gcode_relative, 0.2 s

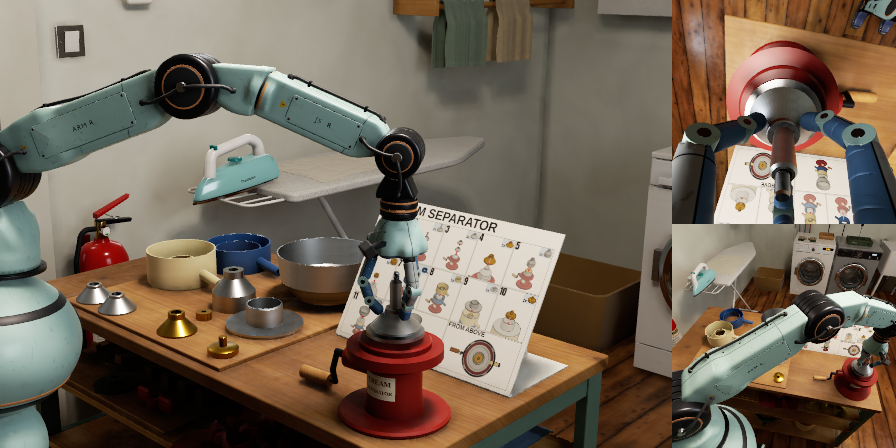R 385 -549 191, -2 0 -100, 34 94 -1, 39, tips 0 -29 147, 24 13 147, -23 13 147. Base. Camera -715 -1511 721, 68 68 -26, 71 -71 0

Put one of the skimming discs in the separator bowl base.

G91 G1 X0.0 Y0.0 Z0.0 A0.0 B0.0 C0.0 S61.0
M100 (thumb) 0.0 -2.6 0.1
M100 (index) 2.2 1.8 -0.1
M100 (middle) -3.1 1.8 -0.1
